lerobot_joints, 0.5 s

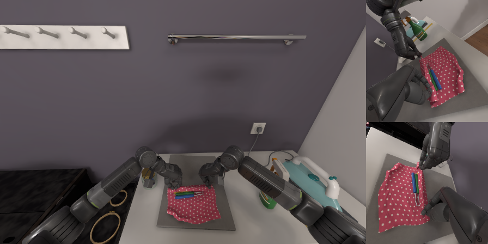R joints 57 33 -56 97 65 -77 -9, 485 -100 289, -4 -15 -99, 49 86 -15, 0, tips 8 49 122, 19 39 121, 6 46 64, -10 43 56, -22 42 51. L joints 50 28 -46 95 72 -78 -34, 471 61 290, 4 0 -100, -17 99 0, 0, tips 16 -41 122, 16 -55 123, 7 -45 63, -10 -43 56, -22 -42 51. Torso joints 327. Base. Camera 96 3 821, 89 4 -45, 4 -100 0
{"right_j1.pos": 57.1, "right_j2.pos": 33.1, "right_j3.pos": -56.4, "right_j4.pos": 97.0, "right_j5.pos": 65.0, "right_j6.pos": -76.7, "right_j7.pos": -9.3, "right_grip.pos": 0, "right_thumb_x.pos": 8.2, "right_thumb_y.pos": 48.9, "right_thumb_z.pos": 122.4, "right_index_x.pos": 19.0, "right_index_y.pos": 39.3, "right_index_z.pos": 121.3, "right_middle_x.pos": 6.4, "right_middle_y.pos": 45.6, "right_middle_z.pos": 63.9, "right_ring_x.pos": -10.1, "right_ring_y.pos": 43.2, "right_ring_z.pos": 55.9, "right_little_x.pos": -22.1, "right_little_y.pos": 41.9, "right_little_z.pos": 51.0, "left_j1.pos": 49.6, "left_j2.pos": 27.8, "left_j3.pos": -46.4, "left_j4.pos": 95.2, "left_j5.pos": 72.0, "left_j6.pos": -77.5, "left_j7.pos": -33.6, "left_grip.pos": 0, "left_thumb_x.pos": 15.6, "left_thumb_y.pos": -40.7, "left_thumb_z.pos": 122.2, "left_index_x.pos": 16.5, "left_index_y.pos": -55.2, "left_index_z.pos": 123.2, "left_middle_x.pos": 6.9, "left_middle_y.pos": -44.9, "left_middle_z.pos": 62.7, "left_ring_x.pos": -10.5, "left_ring_y.pos": -43.1, "left_ring_z.pos": 56.1, "left_little_x.pos": -21.8, "left_little_y.pos": -41.6, "left_little_z.pos": 50.7, "t1.pos": 326.7, "forward.pos": 0.0, "left.pos": 0.0, "turn_left.pos": 0.0}

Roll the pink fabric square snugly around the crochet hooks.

{"right_j1.pos": 53.9, "right_j2.pos": 36.8, "right_j3.pos": -61.5, "right_j4.pos": 110.7, "right_j5.pos": 50.4, "right_j6.pos": -73.5, "right_j7.pos": -9.6, "right_grip.pos": 0, "right_thumb_x.pos": 16.5, "right_thumb_y.pos": 60.0, "right_thumb_z.pos": 118.7, "right_index_x.pos": 20.3, "right_index_y.pos": 33.1, "right_index_z.pos": 118.2, "right_middle_x.pos": 6.5, "right_middle_y.pos": 44.8, "right_middle_z.pos": 63.0, "right_ring_x.pos": -10.3, "right_ring_y.pos": 43.4, "right_ring_z.pos": 55.8, "right_little_x.pos": -21.5, "right_little_y.pos": 41.1, "right_little_z.pos": 51.3, "left_j1.pos": 42.1, "left_j2.pos": 33.2, "left_j3.pos": -49.1, "left_j4.pos": 112.1, "left_j5.pos": 54.3, "left_j6.pos": -69.6, "left_j7.pos": -27.3, "left_grip.pos": 0, "left_thumb_x.pos": 16.0, "left_thumb_y.pos": -48.2, "left_thumb_z.pos": 119.4, "left_index_x.pos": 17.8, "left_index_y.pos": -48.1, "left_index_z.pos": 121.0, "left_middle_x.pos": 6.9, "left_middle_y.pos": -45.0, "left_middle_z.pos": 62.6, "left_ring_x.pos": -10.7, "left_ring_y.pos": -43.4, "left_ring_z.pos": 56.0, "left_little_x.pos": -21.3, "left_little_y.pos": -41.3, "left_little_z.pos": 51.0, "t1.pos": 326.7, "forward.pos": 0.1, "left.pos": 0.0, "turn_left.pos": 0.0}
